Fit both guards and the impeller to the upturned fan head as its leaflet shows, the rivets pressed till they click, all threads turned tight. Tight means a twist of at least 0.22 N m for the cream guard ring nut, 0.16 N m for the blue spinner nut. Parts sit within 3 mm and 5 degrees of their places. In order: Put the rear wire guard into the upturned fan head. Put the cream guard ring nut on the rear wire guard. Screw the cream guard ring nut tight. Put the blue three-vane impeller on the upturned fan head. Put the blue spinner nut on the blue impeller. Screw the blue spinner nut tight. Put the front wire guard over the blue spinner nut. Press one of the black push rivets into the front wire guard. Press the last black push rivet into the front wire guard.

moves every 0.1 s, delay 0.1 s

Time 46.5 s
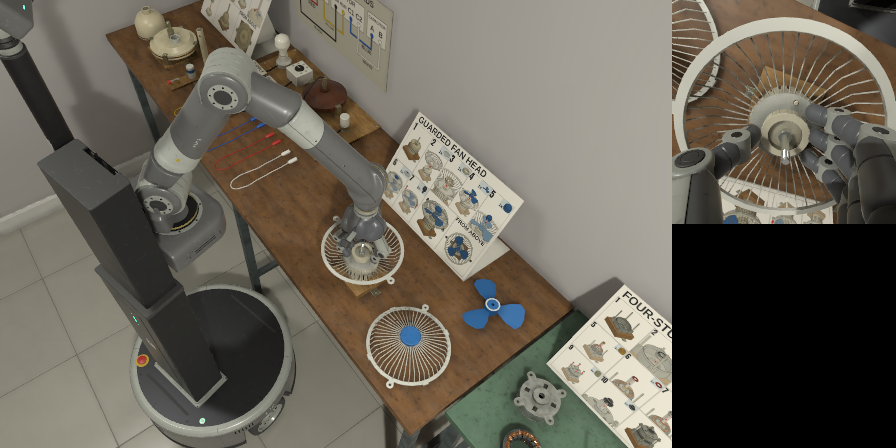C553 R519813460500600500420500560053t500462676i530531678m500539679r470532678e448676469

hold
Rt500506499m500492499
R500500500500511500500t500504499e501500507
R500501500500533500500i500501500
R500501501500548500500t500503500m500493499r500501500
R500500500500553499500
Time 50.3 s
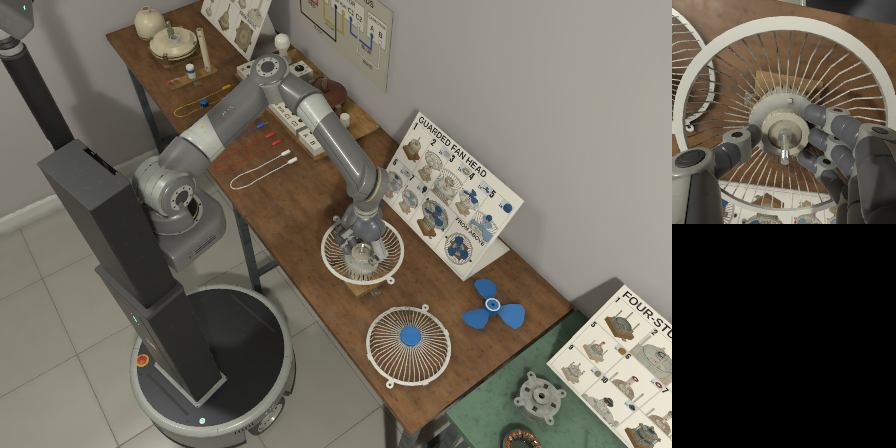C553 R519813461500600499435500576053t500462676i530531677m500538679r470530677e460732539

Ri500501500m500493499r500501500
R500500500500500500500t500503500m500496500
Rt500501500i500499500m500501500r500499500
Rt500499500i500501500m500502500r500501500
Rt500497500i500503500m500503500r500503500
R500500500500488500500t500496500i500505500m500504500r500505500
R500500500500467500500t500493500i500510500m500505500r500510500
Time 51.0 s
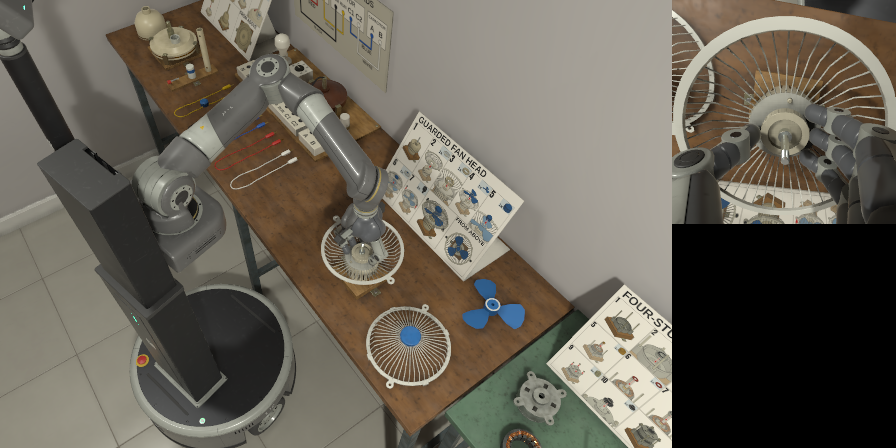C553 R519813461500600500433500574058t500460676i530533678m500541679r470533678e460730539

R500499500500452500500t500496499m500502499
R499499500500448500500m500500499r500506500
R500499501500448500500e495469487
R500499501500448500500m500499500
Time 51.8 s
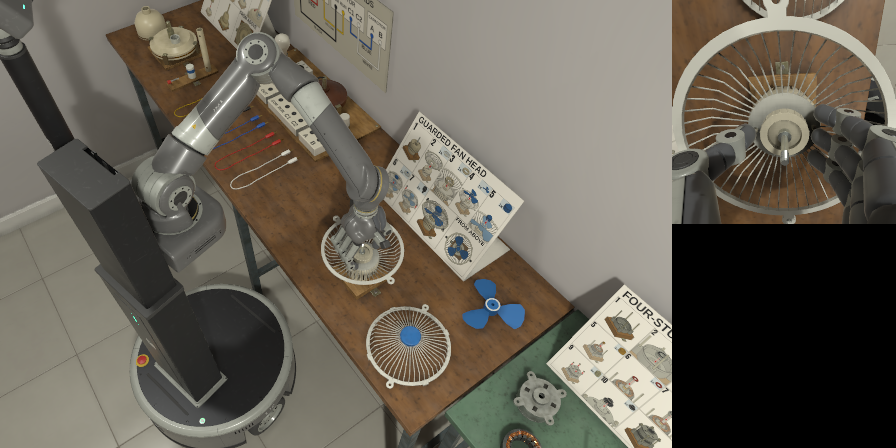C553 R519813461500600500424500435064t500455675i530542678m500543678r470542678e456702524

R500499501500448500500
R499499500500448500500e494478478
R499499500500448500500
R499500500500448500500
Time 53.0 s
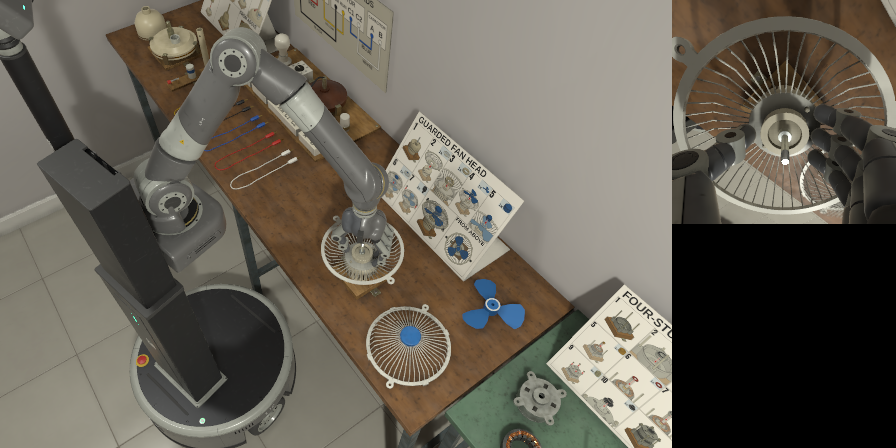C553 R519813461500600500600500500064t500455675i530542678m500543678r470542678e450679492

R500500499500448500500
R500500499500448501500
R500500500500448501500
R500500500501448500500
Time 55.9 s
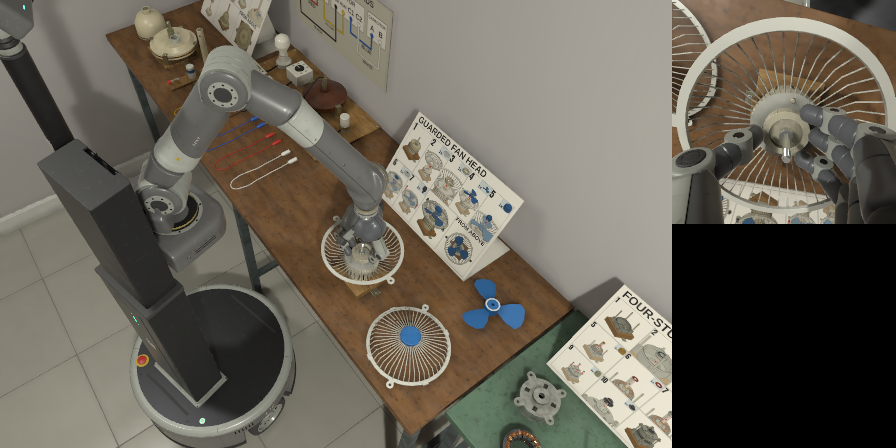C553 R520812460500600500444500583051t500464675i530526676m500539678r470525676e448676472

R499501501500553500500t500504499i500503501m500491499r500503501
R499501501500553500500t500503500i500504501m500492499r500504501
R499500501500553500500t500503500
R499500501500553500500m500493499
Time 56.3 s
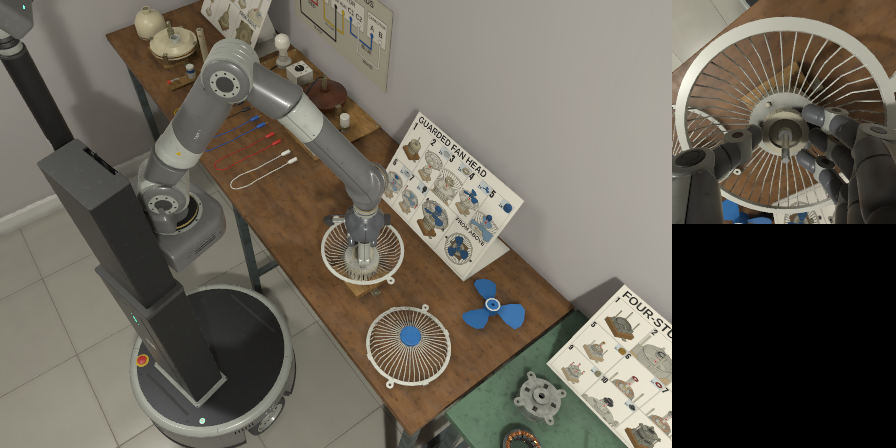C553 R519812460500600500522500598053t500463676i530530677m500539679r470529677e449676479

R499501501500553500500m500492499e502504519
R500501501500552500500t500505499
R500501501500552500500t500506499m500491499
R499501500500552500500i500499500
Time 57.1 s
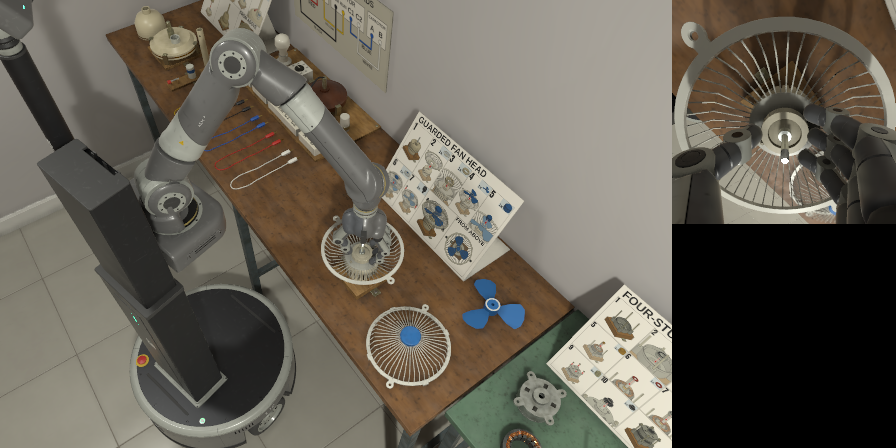C553 R519812461500600500596500472052t500463676i530530677m500538679r470530677e451682497

R500501500500552500500t500504499i500501500
R500501500500553500500
R500501500500552500500r500501500e504518528
R501501500500552500500
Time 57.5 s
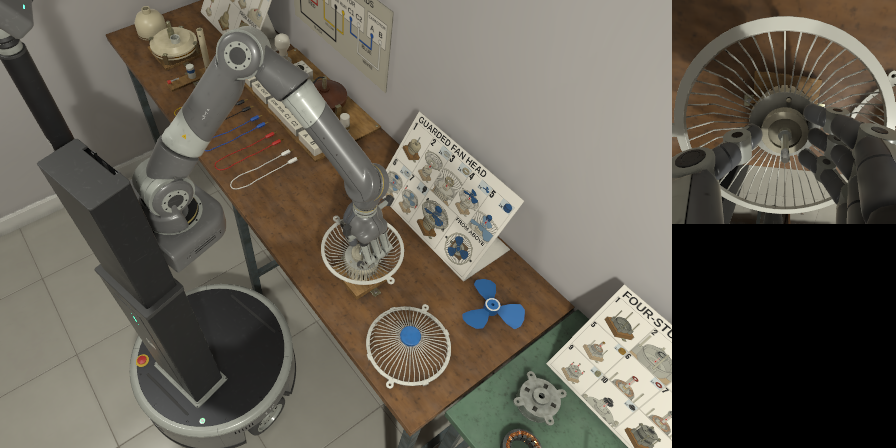C553 R519812461500600500546500411053t500463676i530531678m500538679r470530677e452688508

R501501500499553500500t500505499m500492498
R500501500500552500500t500506499i500499500m500491498r500499500
R500501500500552500500t500507499
R500501500500552500500
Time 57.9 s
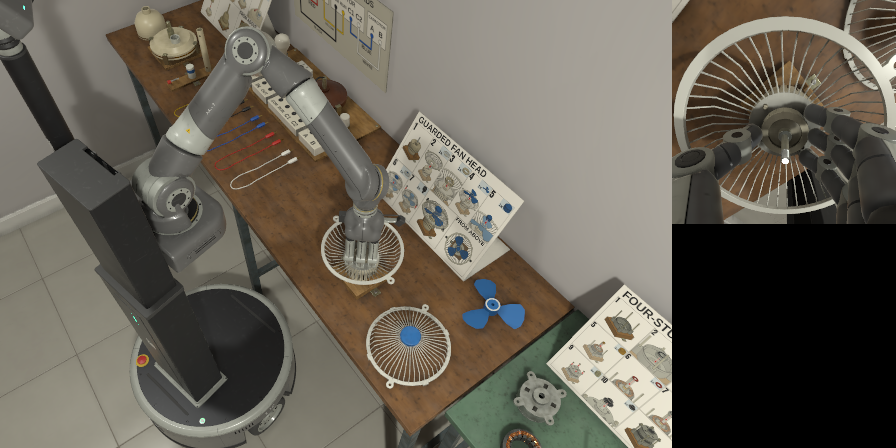C553 R519813461500600500467500405052t500463676i530531678m500538679r470530677e454697520

R500501500500553500500
R500501499500553500500t500506499m500492499
R500501499500552501500t500505499e507533523
R500501499500552501500t500504499i500501500m500493499r500501500
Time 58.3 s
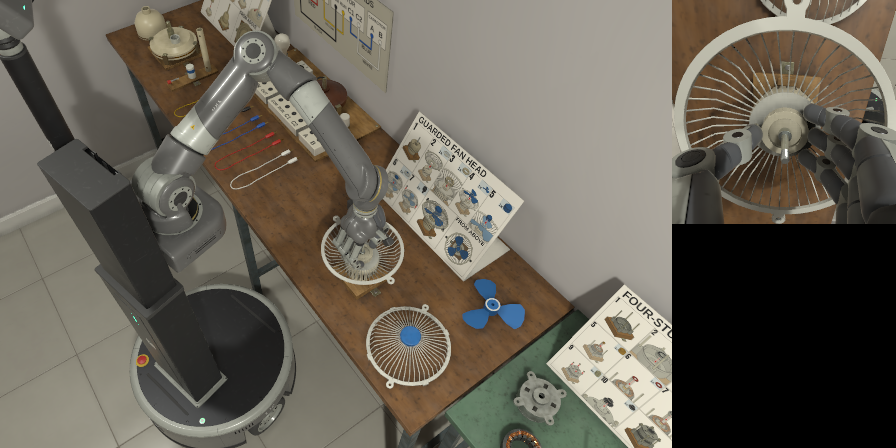C553 R519813461501600500409501459052t500463676i530530677m500538679r470529677e457710530

R500501499500552500500
R499501500500552500500
R499501500500552501500
R500501500500552501500t500506499m500492498
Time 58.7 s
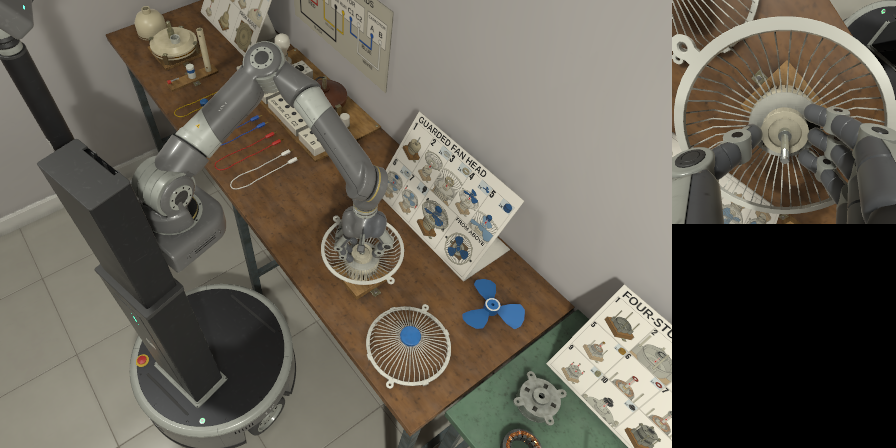C553 R519813461500600500407500538052t500462676i530531678m500538679r470530677e459724537

R500501500500540500500t500507499i500499500m500491499r500499500
R500501500500519500500t500508499
hold
Rt500507499m500492499
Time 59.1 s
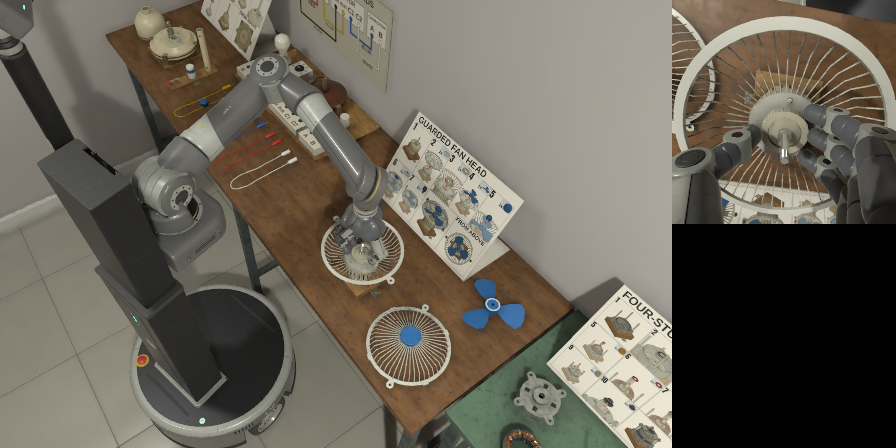C553 R519813461500600500435501576052t500463676i530530677m500538679r470530677e460731539

Rt500505499m500492498
Rt500502499m500496499
Rt500501500m500499500
Rt500499500i500502500m500501500r500502500
Rt500497500i500503500m500503500r500503500
R500500500500488500500t500496500i500505500m500504500r500505500
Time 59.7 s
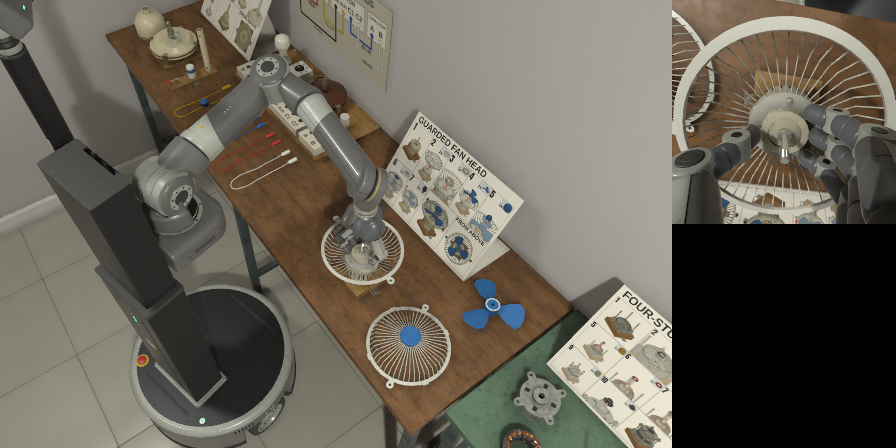C553 R519813461500600500435500576056t500461676i530531678m500540679r470531677e460731539

R500500500500466500500t500493500i500510500m500507500r500511500
R499499500500452500500t500493500i500509500m500503499
R499500500500448500500t500497500m500500499
R500500500500448500500
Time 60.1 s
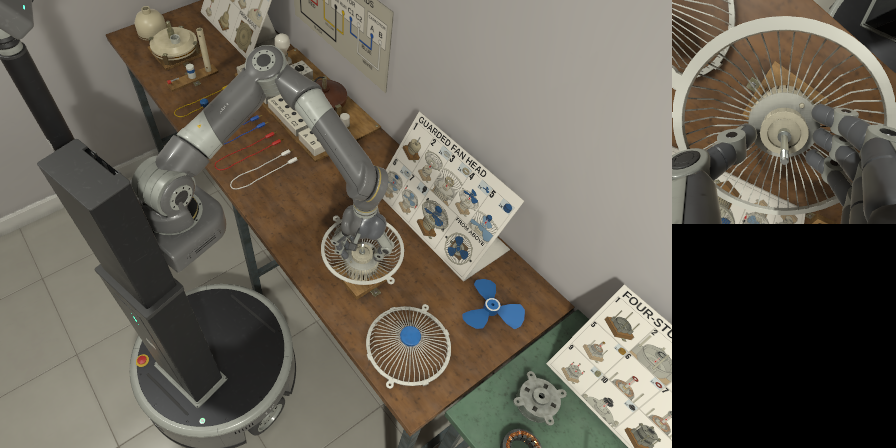C553 R519813461500600500402500521066t500455676i530541678m500544678r470541677e459719535

R500499500500448500500r500502501
R500499500500447500500i500501501m500499500e495472484
R500499501500448500500
R500500501500448500500
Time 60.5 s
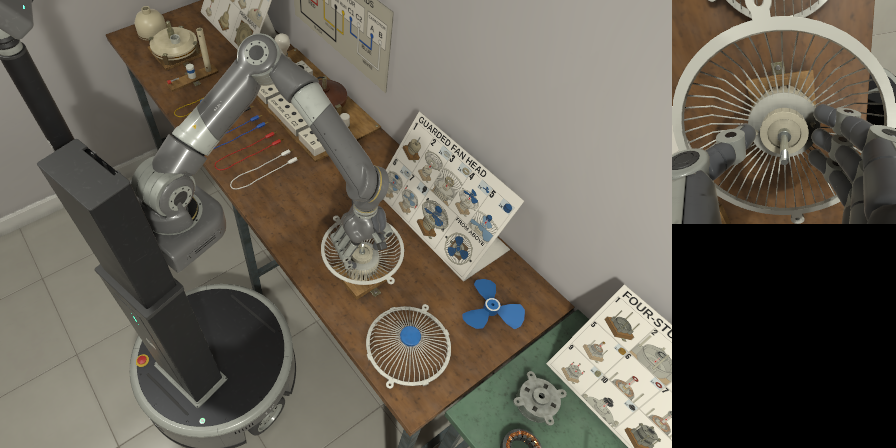C553 R519813461500600500418500443065t500455676i530542678m500543678r470543678e457706527

R499500500500448500500
R499499500500448500500
R500499500500448500500
R500500500500448500500
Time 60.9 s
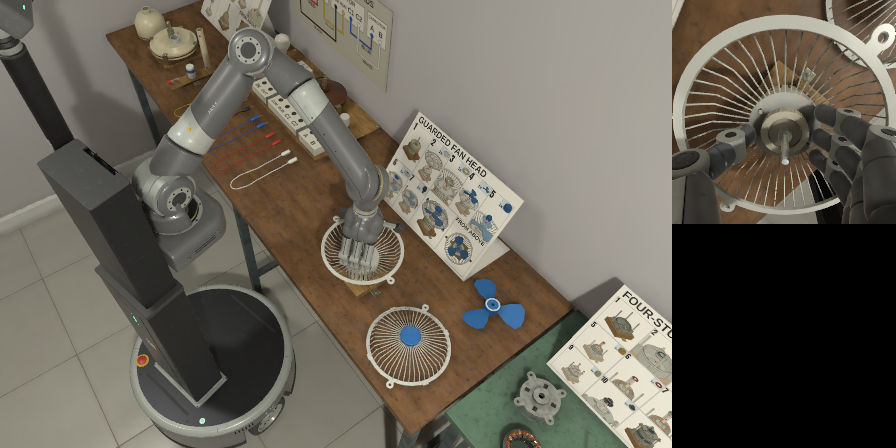C553 R519813461500600500485500401065t500455676i530542678m500543678r470543678e454694516

R499500500500448500500
R499499500500448500500
R500499500500448500500
R500500499500448500500e497487477
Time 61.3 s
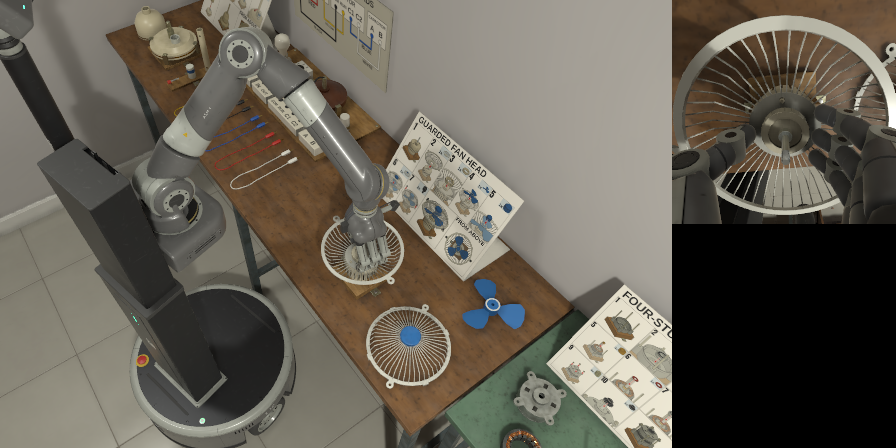C553 R519813461500600500561500421065t500455676i530542678m500543678r470543678e452685504

R500500499500448500500
R500500500500448500500
R500499500501448500500
R499499500501448500500
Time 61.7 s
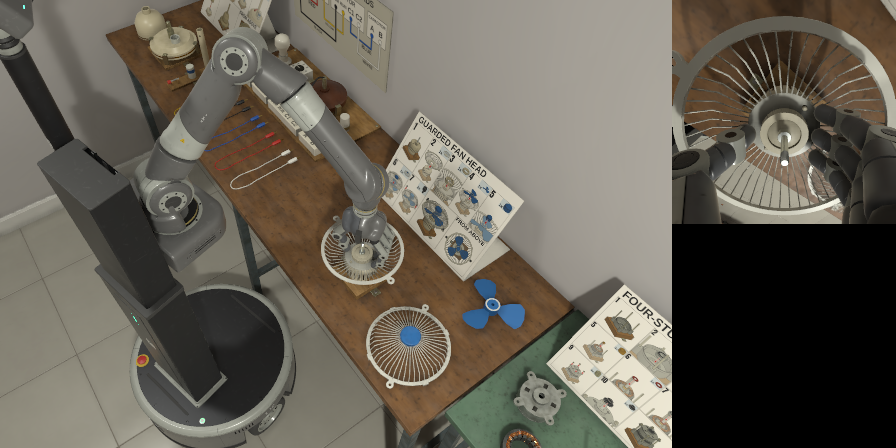C553 R519813461500600500599500490065t500455676i530542678m500543678r470543678e450680493

R500500499500448500500
R500500499500448500500
R500500500500448500500e498496485
R500499500500448500500
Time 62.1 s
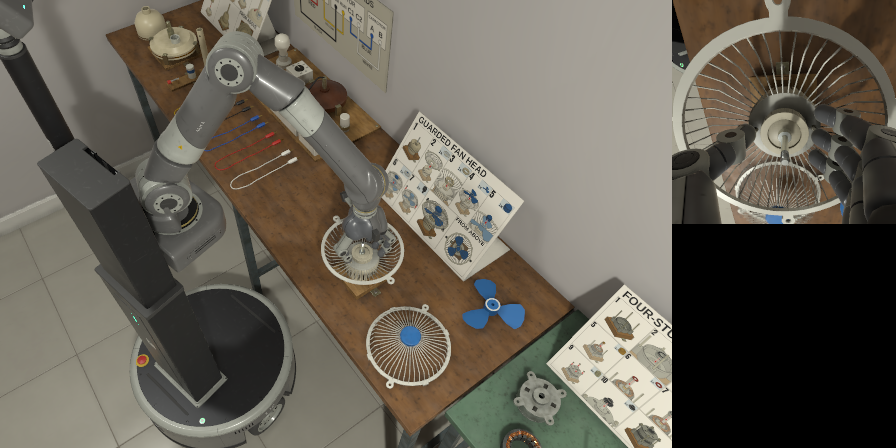C553 R519813461500600500576500565065t500455676i530542678m500543678r470543678e449678485

R500500500500448500500
R501500499500448500500
R501500500500448500500
R500500501500448500500
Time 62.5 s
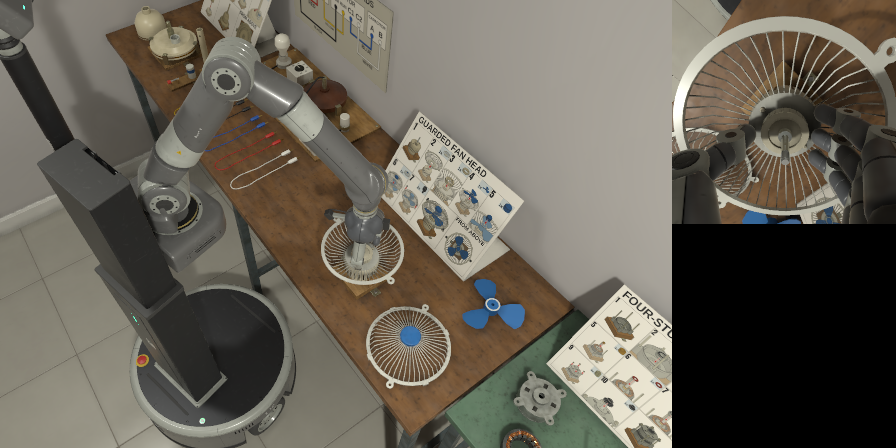C553 R519813461500600500505500600065t500455676i530542678m500543678r470543678e449676477

R500500500500448500500
R500500500500447500500
R500500500500447500500
R500500500500460500500
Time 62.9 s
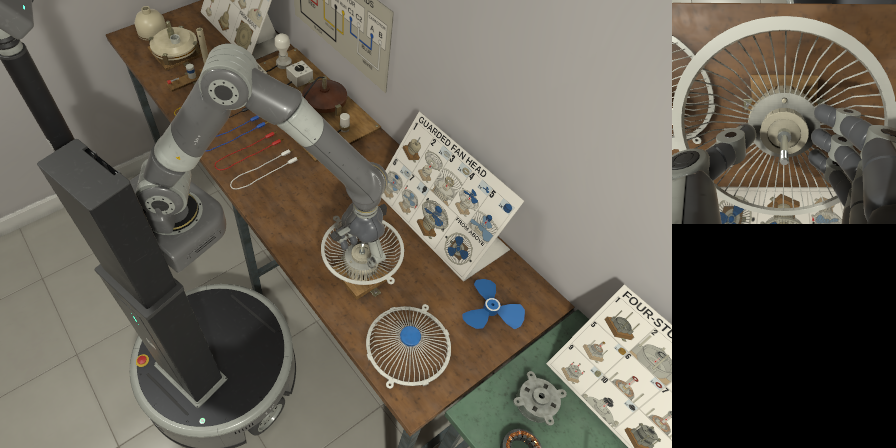C553 R519813461500600500430500572065t500455676i530542678m500543678r470543678e448676470

R500499500500482500500
hold
hold
hold
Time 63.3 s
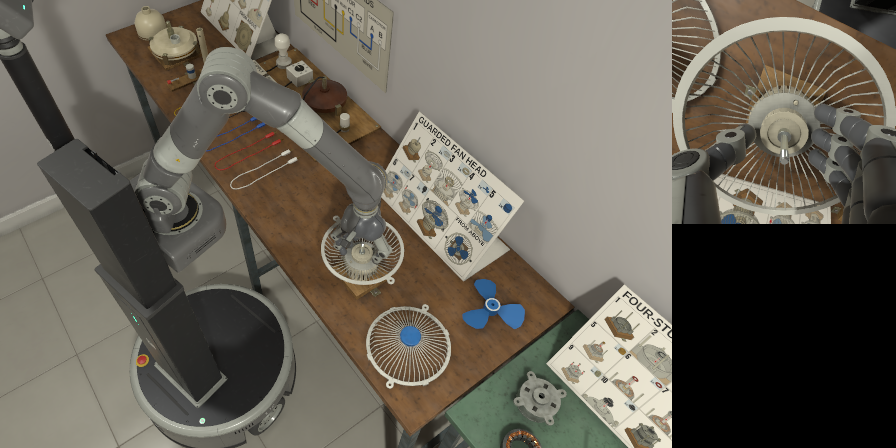C553 R519813461500600500420500560065t500455676i530542678m500543678r470543678e448676469

Rt500505500i500494500m500495500r500495500
hold
Rt500505500i500494500m500495500r500494500
Rt500505500i500495500m500495500r500494500
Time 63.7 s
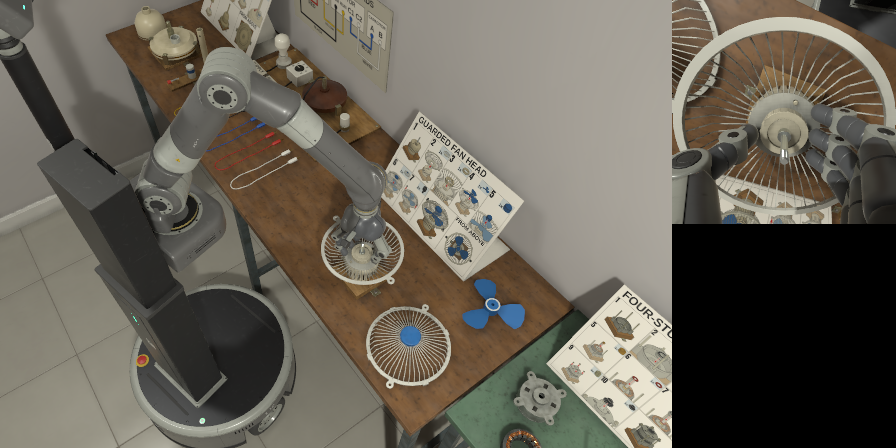C553 R519813461500600500420500560056t500459676i530537679m500539678r470538679e448676469

Rt500505500m500499500
Rt500506499i500497499m500497499r500497499
Rt500515496i500493498m500491498r500494498
Rt500521493i500490497m500487497r500491497
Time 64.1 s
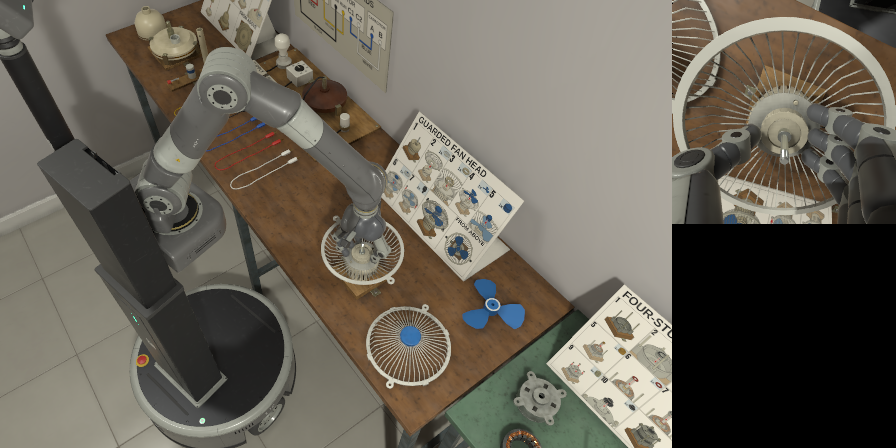C553 R519813461500600500420500560052t500462676i530532678m500538678r470533678e448676469

R500500500500512500500t500518495i500493498m500489498r500494498
R499500501500533500500t500516496i500495499m500486497r500495499e501501512
R498501501500548500500t500510499i500499501m500488499r500499501
R498501502500553500500t500505500i500502502m500490499r500502502
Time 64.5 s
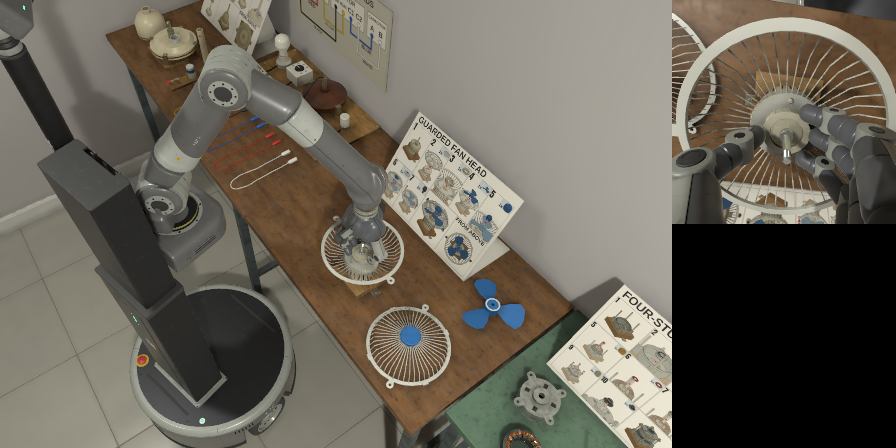C553 R519813460500600499452501588050t500466675i530525676m500539678r470526676e448676473

R499501502501554500500t500502500i500504501m500492499r500505501
R499501501501553500500t500502500i500504501m500493499r500504501
R499501501500553501500
R500501501500553501500t500502500i500502500m500494499r500502500e504504520
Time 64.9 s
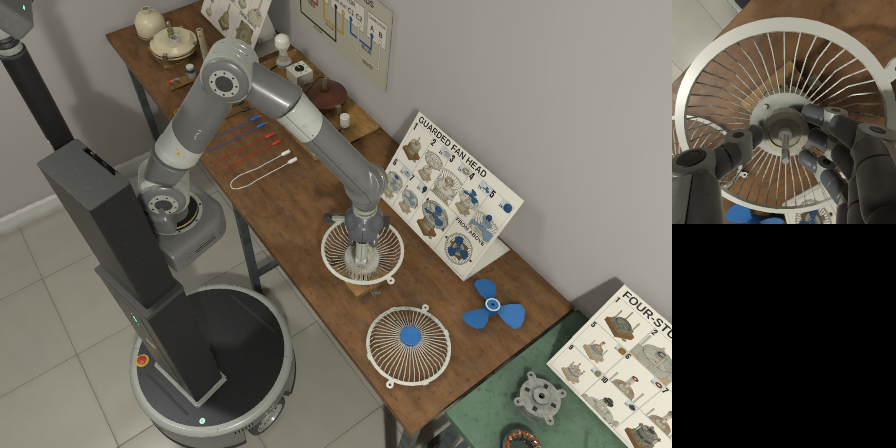C553 R519812460500600500531500595051t500464676i530529678m500538679r470530678e449677479

R500502501500553500500t500501500i500502500r500502500
R500501501500554500500m500495499
R499501500500554500500m500494499
R499502500500553500500t500504499i500499500m500493499r500499500
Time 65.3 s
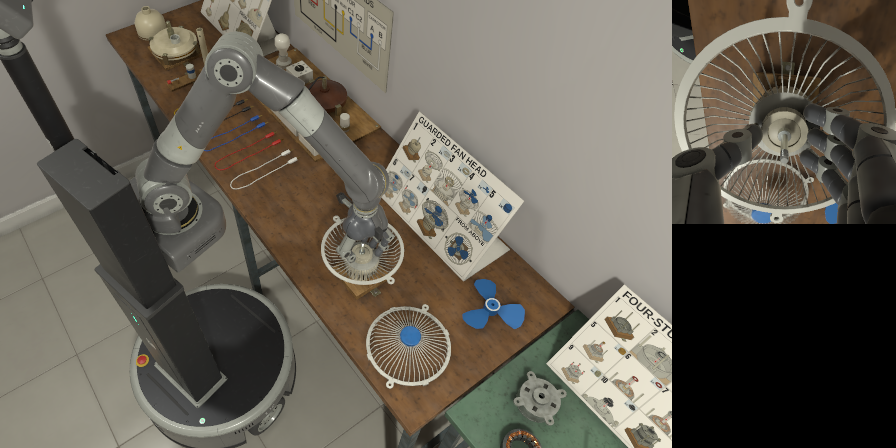C553 R519812461500600500591501542051t500463676i530531678m500538678r470532678e450678488

R500501501500553499500
R500501501500553499500t500504499e503508523
R500501501500553500500
R500501501500553500500
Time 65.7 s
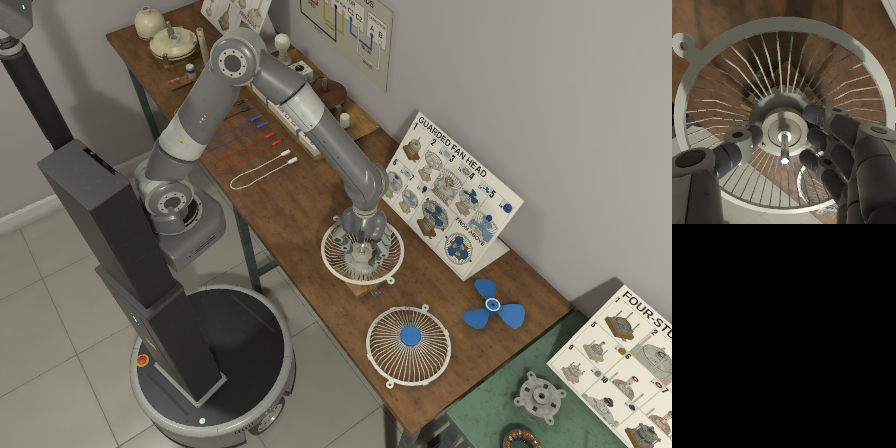C553 R519813461500600500593500464051t500463676i530530678m500538678r470531677e451682497

R500501500500553500500
R500501500500553500500
R500501500500553500500e504517529
R500501500500553500500
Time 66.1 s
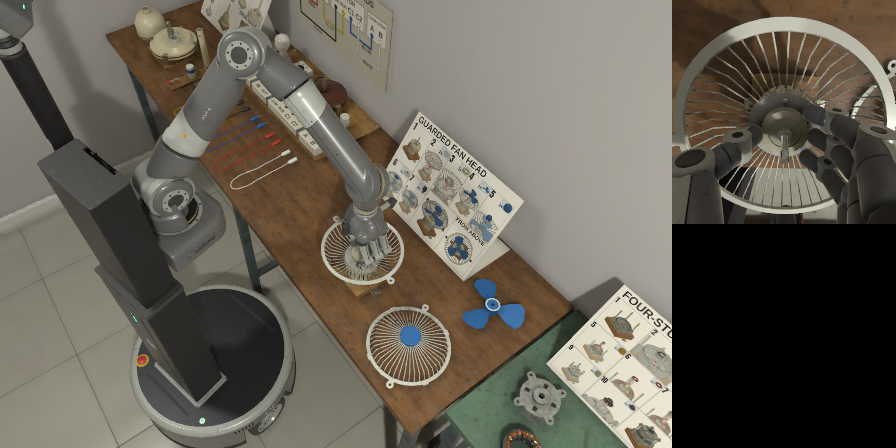C553 R519813461500600500538500407051t500463676i530529678m500537678r470531677e453688508

R500501500499554500500
R500501500499554500500
R500501500500553500500
R500501500500553500500
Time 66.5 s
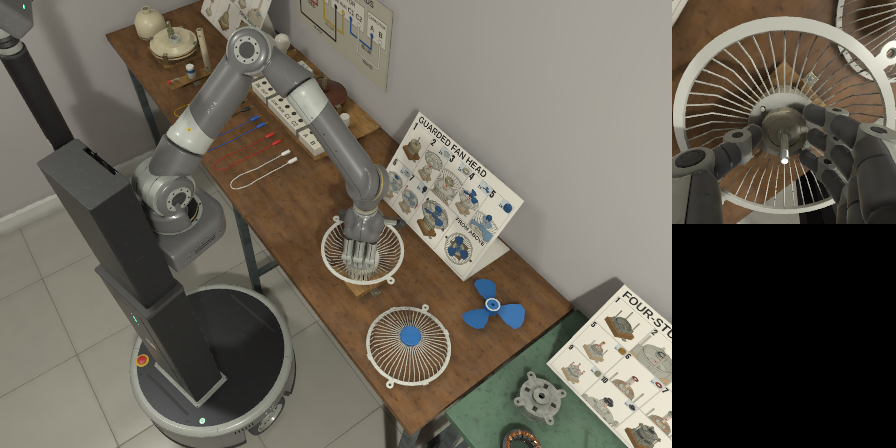C553 R519813461500600500458500409051t500463676i530529678m500537678r470531677e455697519

R500501500500553500500
R500501500500553500500
R500501500500553500500
R500501500499553500500e505535522
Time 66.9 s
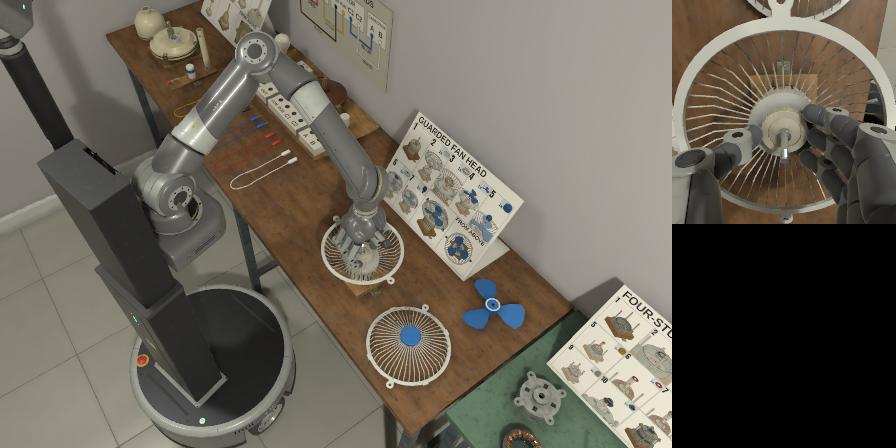C553 R519813461500600500405500468051t500463676i530529678m500537678r470531677e457709529

R500501500500553500500
R500501500500553500500
R500501499500553500500
R500501500500553500500
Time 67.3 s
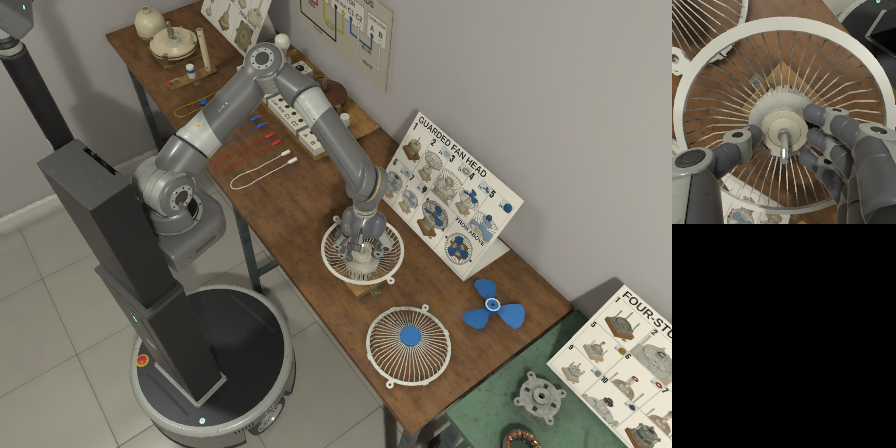C553 R519813461500600500411501546051t500463676i530529678m500537678r470531677e459724537

R500500500500541500500
R500501500501519500500t500503500
R500501499501505500500
Rm500496499
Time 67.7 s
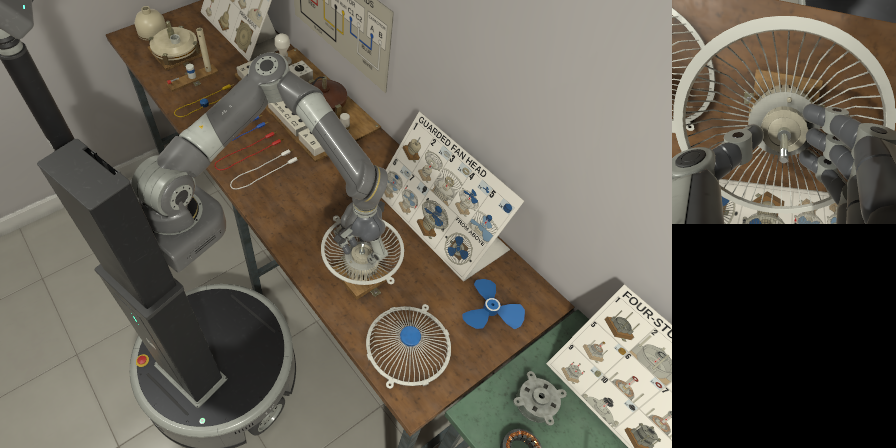C553 R519812461501600500435500576049t500464676i530529678m500536678r470531677e460730539

Rt500502500i500501500r500501500
Rt500501500m500498500
Rt500499500i500499500m500499500r500499500
Rt500498500i500501500m500501500r500501500
Rt500497500i500503500m500503500r500503500
R500501500500489501500t500496500i500505500m500504500r500505500
R500501500500468501500t500492500i500511500m500507500r500509500e498484495
R500500500500454500500t500491500m500505500r500508500
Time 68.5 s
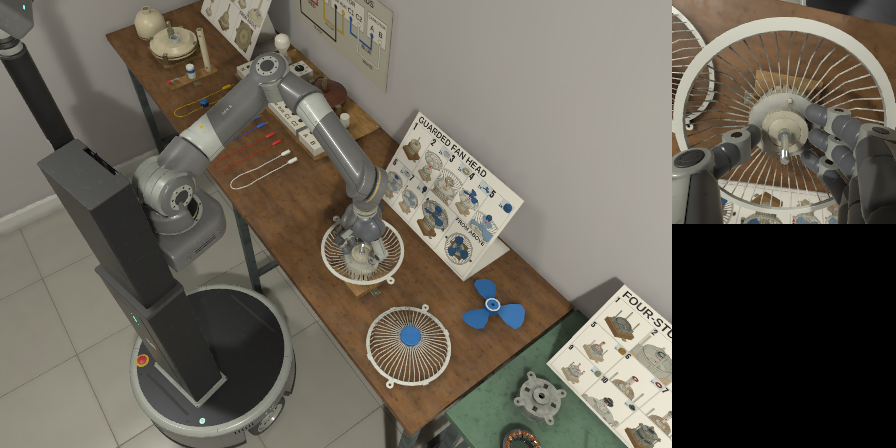C553 R519813461500600500425500566056t500461676i530533678m500540678r470535678e460727538

R499500500500451500500t500495500i500507500m500501499
R499499500500451500500m500499499
R500499501500451500500m500499500
R500500501500450499500
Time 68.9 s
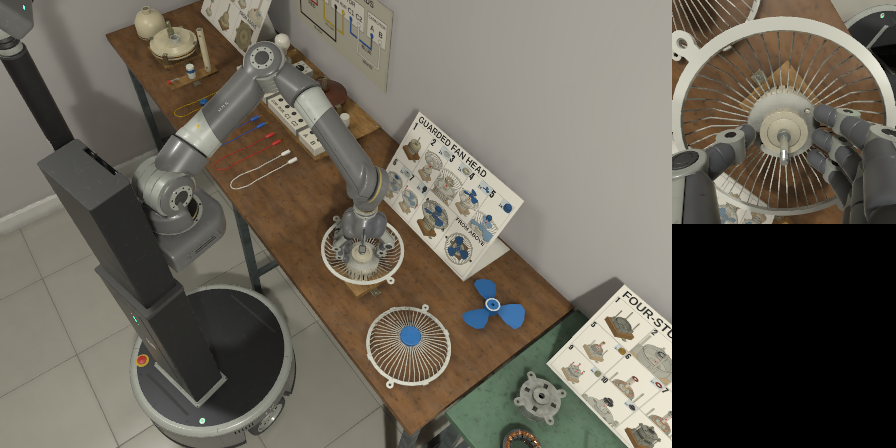C553 R519813461499600500400500496064t500455676i530542678m500543678r470541677e458713531

R500500500500450499500
R499499500500451500500r500501500
R500499500499451500500
R500500500500451500500
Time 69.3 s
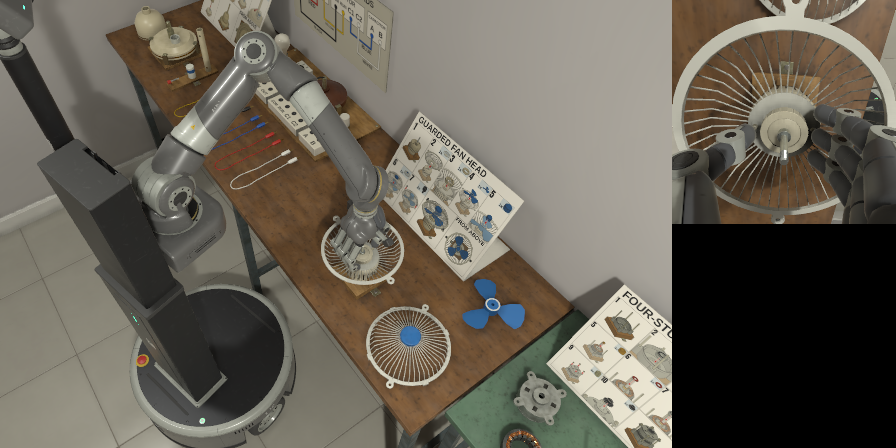C553 R519813461500600500431500427065t500455676i530542678m500543678r470542677e455700522

R500500500500451500500e496479479
R500499500500451500500
R499499501500451500500
R500499500500451500500
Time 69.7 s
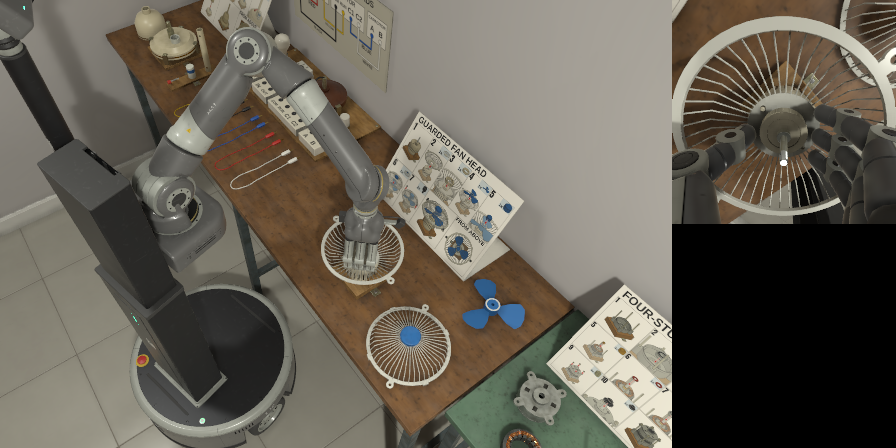C553 R519813461500600500501500400065t500455676i530542678m500543678r470542677e453691512

R500500499500451500500
R500500500500451500500
R500500500500451500500
R500501500500462500500
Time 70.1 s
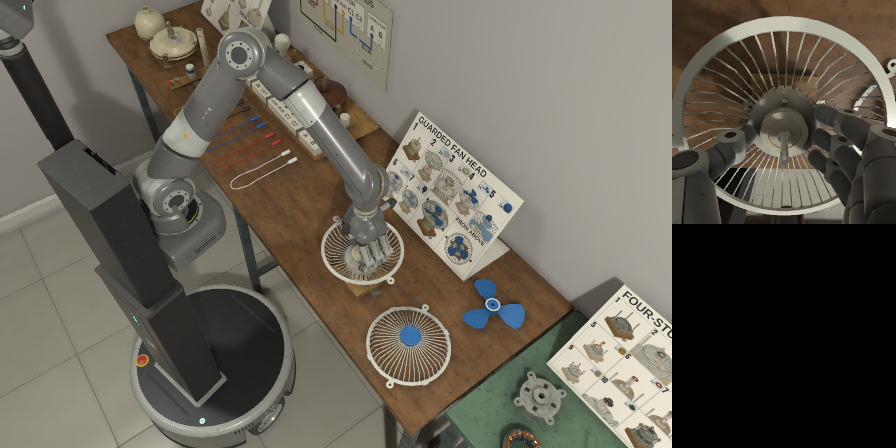C553 R519813461500600500570500429065t500455676i530542678m500543678r470542677e451684501

R500503500500482500500
R500503500
hold
hold
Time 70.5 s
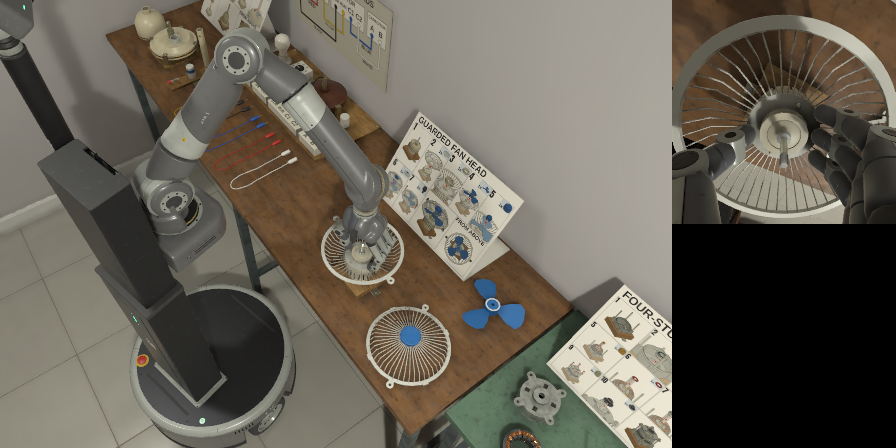C553 R519814461500600500586500449065t500455676i530542678m500543678r470542677e452683499

hold
Rt500508500i500492500m500492500r500492500
Rt500512500i500489500m500488500r500489500
Rt500512500i500489500m500488500r500489500
Rt500499500i500489500m500500499r500489500
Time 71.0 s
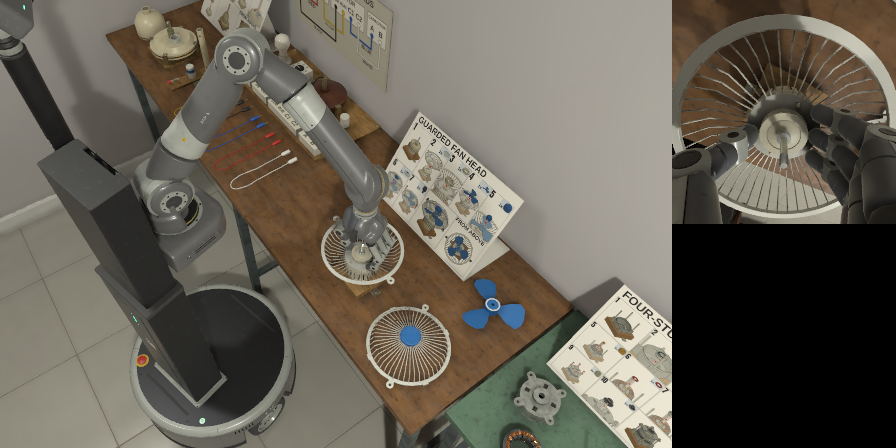C553 R519814461500600500586500448054t500460676i530534678m500537679r470534678e452683499

Rt500501499i500498500m500498499r500498500
Rt500511497i500499499m500493498r500499499
Rt500522494i500496498m500487497r500496498
R500500500t500528491i500491497m500483496r500491497
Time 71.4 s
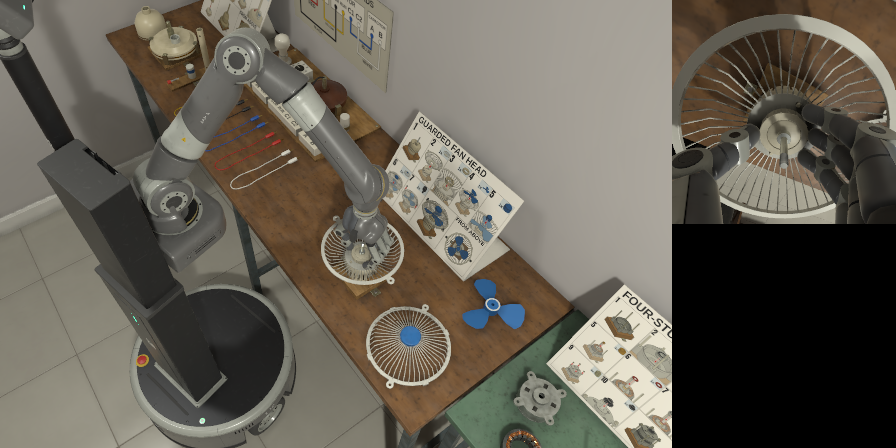C553 R519814461500600500586500448053t500461675i530529677m500538678r470529677e452683499

R501500500500510500500t500526492
R502500499500528500500t500526493i500493499m500479496r500494499e503508516
R502499499500531500500
R501499499500517500500i500495499
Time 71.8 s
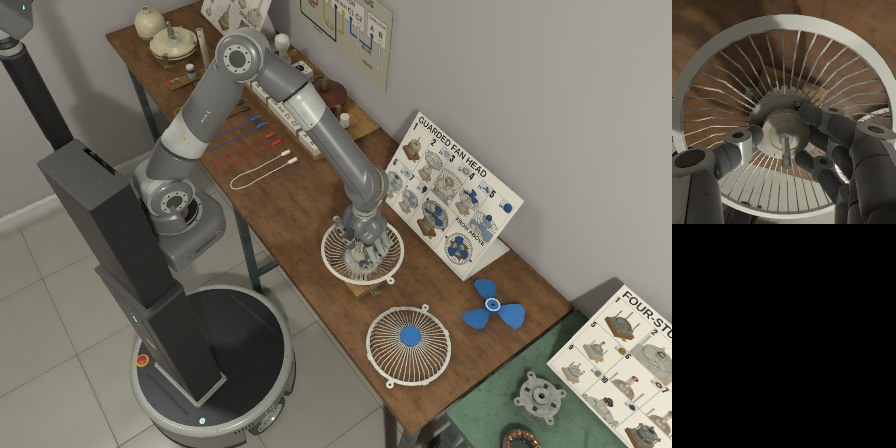C553 R519814461500600500570500429051t500464675i530524676m500539678r470525676e452685504

R501500498r500493498
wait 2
Rt500513497i500497499m500489498r500497499
Rt500500499i500499500m500499500r500500501
Rt500499500i500502500m500501500r500502500
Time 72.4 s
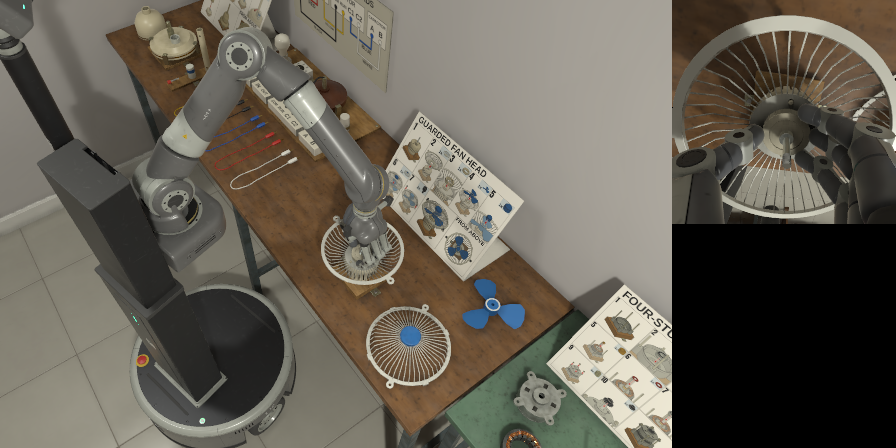C553 R519814461500600500565500424052t500464676i530524676m500539678r470525676e452686504

R501500499t500498500i500503500m500503500r500503500
R501495499t500498500i500505500m500504500r500505500
R500488499t500493500i500514501m500508500r500513501
R500475500t500488500i500518501m500508500r500516501
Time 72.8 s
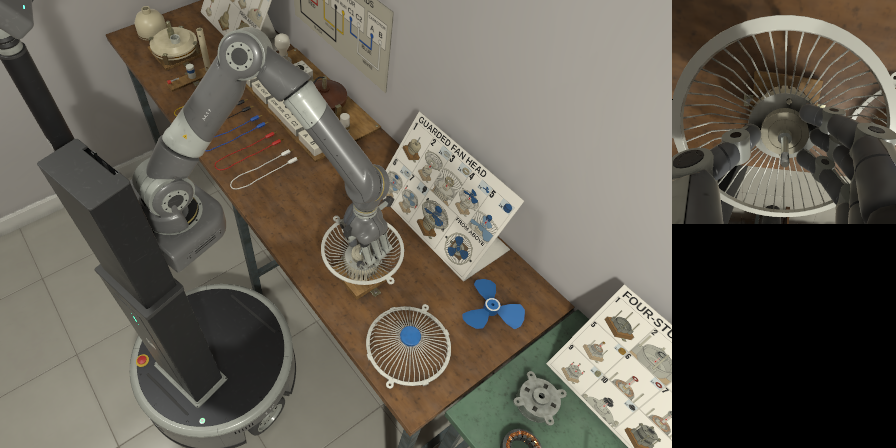C553 R519812461500600500564500423059t500460676i530528676m500543679r470529677e451685504

R500463500t500492500i500515501m500504500r500513501
R499456501t500496500m500499499
R499453500r500504500
R500455500r500502500
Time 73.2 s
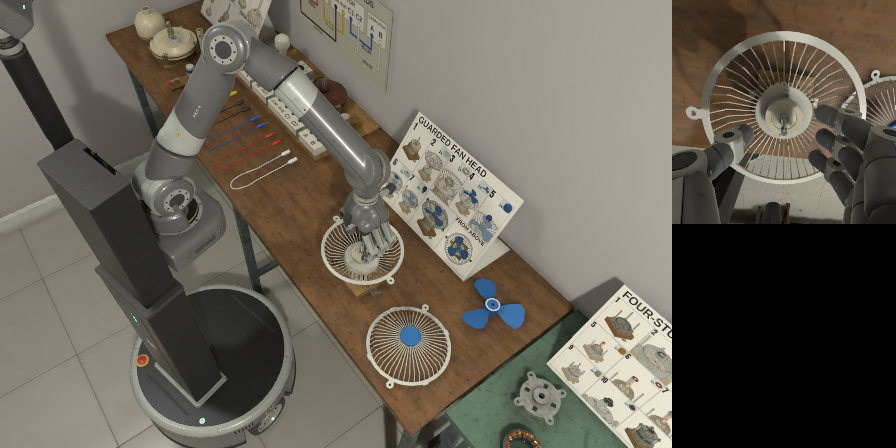C553 R519796461501600500563500423071t500452676i530544678m500547678r470544678e441677501

R500461500i500501500m500499500
R501473500
R501484500
R500493500
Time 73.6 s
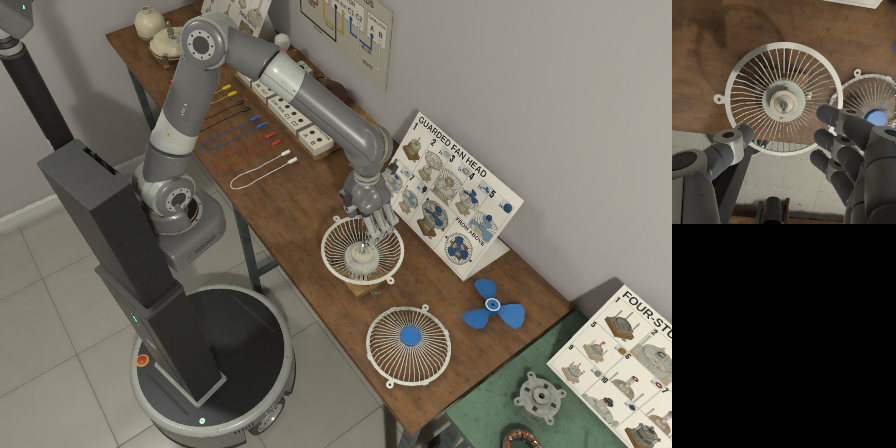C553 R519781461500600500563500423070t500452676i530545678m500546678r470545678e436673499

hold
hold
hold
B500500499
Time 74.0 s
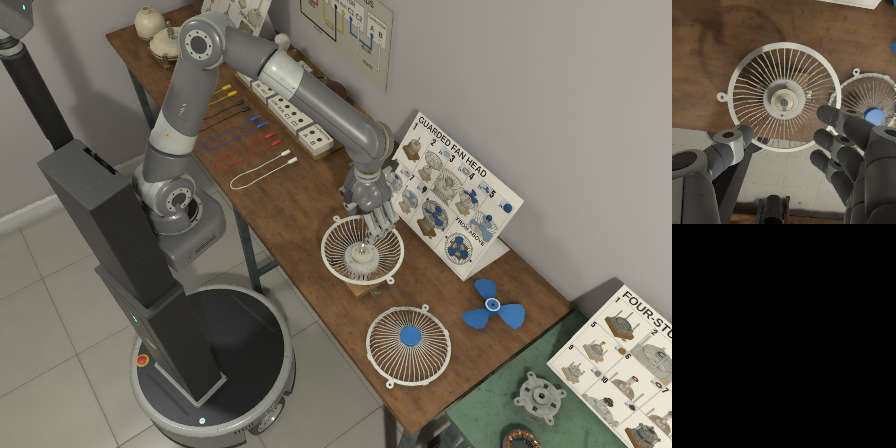C553 R519780461500600500563500423070t500452676i530545678m500546678r470545678e436673498

B499500493
B497500481
R500500499 B495500467
R500500498 B493500454
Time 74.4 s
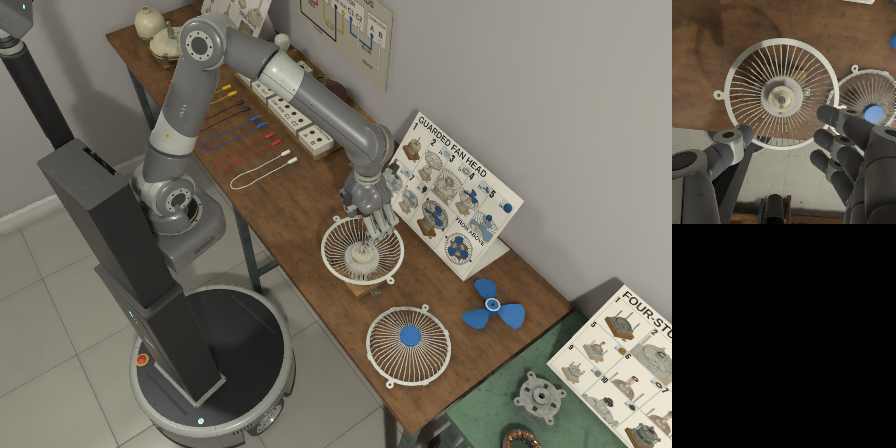C553 R518780455500600500560500420070t500452676i530545678m500545678r470545678e437673495

B491500444
R500500499 B490501436
B489501430
B488501428
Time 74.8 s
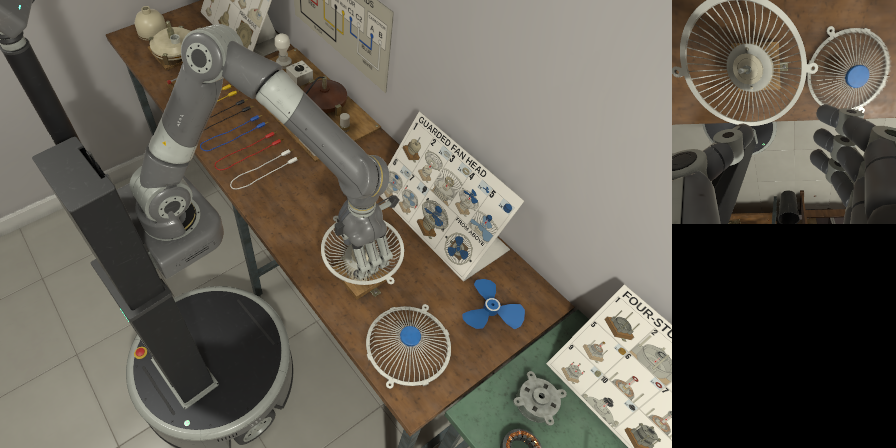C553 R512780428500600500545500411070t500452676i530545678m500546678r470545678e440673481

B488501428
R499499500 B489501430
B490501434
B491501442
